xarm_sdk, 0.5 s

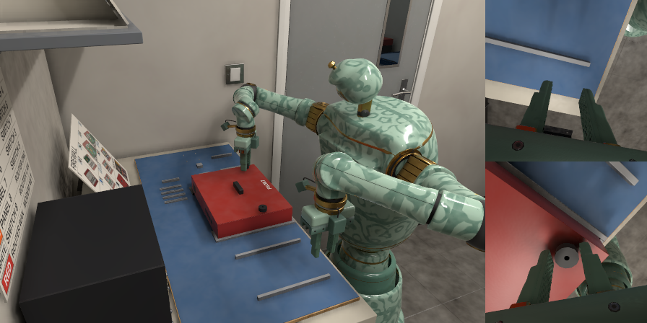R 415 -224 88, -1 -1 -100, -65 -76 1, 32. L 429 302 129, 0 0 -100, -100 -2 0, 32. Base. Camera 849 847 703, -33 -83 -46, -93 36 1
right.set_servo_cartesian([414.8, -224.0, 87.7, 179.3, 0.3, -40.6])
right.set_gripper_position(244)
left.set_servo_cartesian([429.3, 301.7, 128.7, 179.8, 0.1, -89.1])
left.set_gripper_position(249)
base.move(0.0, 0.0, 0.0)

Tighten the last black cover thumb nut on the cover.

right.set_servo_cartesian([414.4, -225.1, 87.7, 180.1, 0.2, 24.4])
left.set_servo_cartesian([429.2, 301.7, 128.7, 179.8, 0.2, -89.1])
